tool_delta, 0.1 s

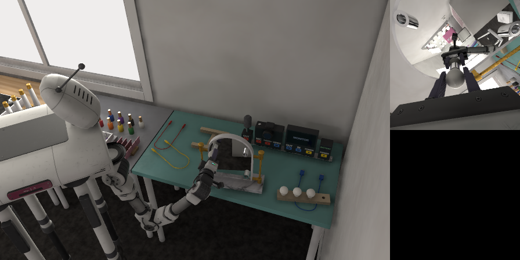R -4 1181 1180, 26 1 96, -46 88 12, 39. Base. Camera 1415, -5 66 75, 100 8 0

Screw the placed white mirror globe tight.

R497498500501499555496 B500500500
